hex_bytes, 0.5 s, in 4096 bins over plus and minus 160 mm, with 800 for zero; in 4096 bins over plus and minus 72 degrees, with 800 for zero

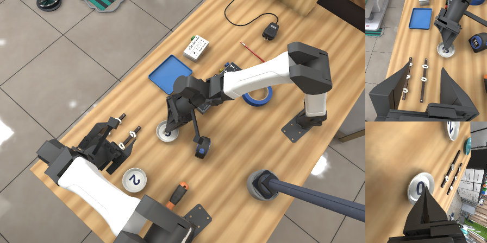R -8 823 237, -67 70 -25, -66 -72 -24, 1. L -138 701 194, 33 73 60, 72 21 -66, 75. Camera 849, 5 95 31, 100 -5 0

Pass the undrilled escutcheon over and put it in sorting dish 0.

7FF7FC8177FE8017FFA0B80080080080080080000B
